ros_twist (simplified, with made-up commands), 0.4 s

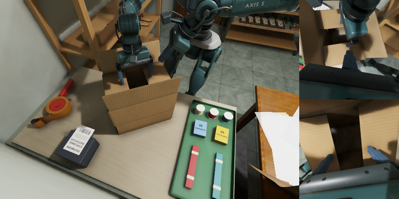R 559 65 236, 7 13 -99, 90 -44 1, 110. L 476 127 321, 33 -42 -85, -79 -62 0, 0. Base. Camera 833 408 682, -42 -41 -81, -69 72 -1

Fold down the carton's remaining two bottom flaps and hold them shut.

right_twist: {linear: {x: 0.000, y: 0.000, z: 0.000}, angular: {x: 0.00, y: 0.00, z: 0.00}}
right_gripper: {position: 0.110}
left_twist: {linear: {x: 0.154, y: 0.187, z: 0.076}, angular: {x: 0.04, y: 0.03, z: 0.13}}
left_gripper: {position: 0.000}
cmd_vel: {linear: {x: 0.000, y: 0.000}, angular: {z: 0.000}}
